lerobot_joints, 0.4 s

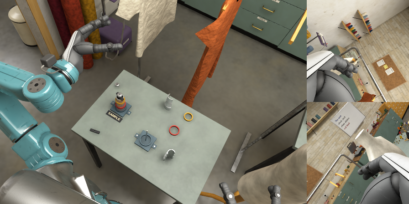R joints 97 44 -40 128 -124 81 -32, 427 -102 744, 46 89 0, 88 -46 -15, 96, tips 15 -12 123, 21 106 124, 4 106 125. L joints 39 125 26 138 -110 85 0, 309 368 794, 99 -6 14, -8 -98 15, 96, tips 15 12 123, 21 -106 124, 4 -106 125. Torso joints 471. Base. Camera 175 -65 1247, 28 40 -87, 89 -44 8
{"right_j1.pos": 96.6, "right_j2.pos": 44.3, "right_j3.pos": -39.5, "right_j4.pos": 127.7, "right_j5.pos": -123.6, "right_j6.pos": 80.5, "right_j7.pos": -31.7, "right_grip.pos": 100, "right_thumb_x.pos": 15.0, "right_thumb_y.pos": -12.0, "right_thumb_z.pos": 123.1, "right_index_x.pos": 21.2, "right_index_y.pos": 105.6, "right_index_z.pos": 124.3, "right_middle_x.pos": 4.0, "right_middle_y.pos": 106.3, "right_middle_z.pos": 125.3, "left_j1.pos": 39.3, "left_j2.pos": 125.3, "left_j3.pos": 25.6, "left_j4.pos": 138.5, "left_j5.pos": -109.6, "left_j6.pos": 85.4, "left_j7.pos": 0.3, "left_grip.pos": 100, "left_thumb_x.pos": 15.1, "left_thumb_y.pos": 11.9, "left_thumb_z.pos": 123.1, "left_index_x.pos": 21.2, "left_index_y.pos": -105.6, "left_index_z.pos": 124.3, "left_middle_x.pos": 4.1, "left_middle_y.pos": -106.2, "left_middle_z.pos": 125.3, "t1.pos": 471.3, "forward.pos": 0.0, "left.pos": 0.0, "turn_left.pos": 0.0}

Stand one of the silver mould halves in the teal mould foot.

{"right_j1.pos": 96.4, "right_j2.pos": 44.9, "right_j3.pos": -39.1, "right_j4.pos": 128.0, "right_j5.pos": -123.1, "right_j6.pos": 80.4, "right_j7.pos": -31.8, "right_grip.pos": 100, "right_thumb_x.pos": 15.0, "right_thumb_y.pos": -12.0, "right_thumb_z.pos": 123.1, "right_index_x.pos": 21.2, "right_index_y.pos": 105.6, "right_index_z.pos": 124.3, "right_middle_x.pos": 4.0, "right_middle_y.pos": 106.3, "right_middle_z.pos": 125.3, "left_j1.pos": 39.2, "left_j2.pos": 125.8, "left_j3.pos": 26.2, "left_j4.pos": 138.6, "left_j5.pos": -109.1, "left_j6.pos": 85.4, "left_j7.pos": 0.5, "left_grip.pos": 100, "left_thumb_x.pos": 15.1, "left_thumb_y.pos": 11.9, "left_thumb_z.pos": 123.1, "left_index_x.pos": 21.2, "left_index_y.pos": -105.6, "left_index_z.pos": 124.3, "left_middle_x.pos": 4.1, "left_middle_y.pos": -106.1, "left_middle_z.pos": 125.3, "t1.pos": 471.3, "forward.pos": 41.6, "left.pos": 60.0, "turn_left.pos": -9.4}
